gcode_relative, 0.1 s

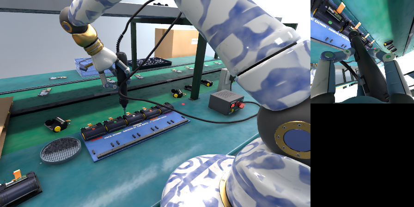R 600 -7 182, -5 -54 -84, 29 -81 51, 33, tips 0 -28 145, 18 13 147, -22 10 148. Base. Camera 41 283 399, 69 -57 -44, -63 -78 3

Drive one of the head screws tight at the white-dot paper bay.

G91 G1 X0.0 Y0.0 Z0.0 A0.0 B0.0 C0.0 S18.7
